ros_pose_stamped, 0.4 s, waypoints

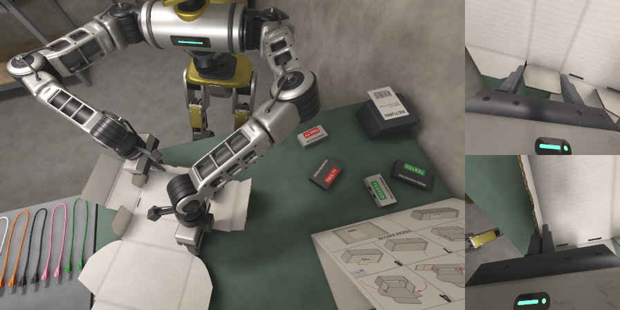R 439 -58 44, 2 21 -98, 100 1 2, 3. L 614 114 51, 34 1 -94, -94 -1 -34, 70. Base. Camera 612 254 641, -38 -15 -91, -19 98 -8
right_pose: {position: {x: 0.4394, y: -0.0584, z: 0.0435}, orientation: {x: -0.700, y: -0.706, z: -0.081, w: 0.069}}
right_gripper: {position: 0.0027}
left_pose: {position: {x: 0.6137, y: 0.1142, z: 0.0505}, orientation: {x: -0.699, y: 0.694, z: -0.121, w: 0.124}}
left_gripper: {position: 0.0699}
base: {forward: 0.0000, left: 0.0000, turn_left: 0.000}

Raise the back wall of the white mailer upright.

right_pose: {position: {x: 0.4398, y: -0.0589, z: 0.0405}, orientation: {x: -0.702, y: -0.704, z: -0.079, w: 0.070}}
right_gripper: {position: 0.0001}
left_pose: {position: {x: 0.5935, y: 0.1140, z: 0.0602}, orientation: {x: -0.693, y: 0.694, z: -0.135, w: 0.139}}
left_gripper: {position: 0.0851}
